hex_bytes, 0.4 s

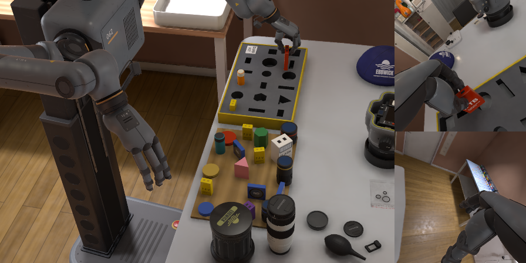R -175 917 884, -1 100 0, 64 1 -77, 96, tips 17 -13 122, 29 106 123, 6 107 125, -18 107 121. L 236 1361 1848, 0 100 -1, -98 0 22, 9, tips 17 -33 123, 25 -60 124, 6 -58 125, -13 -42 56. Base. Camera 1517, -5 69 72, 100 7 0

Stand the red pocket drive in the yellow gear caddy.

8008008008008008000008008008008008008008008008008008008005877858A77F57EE854FFF8008008008008107F58007F780C7FE7F4801800800800
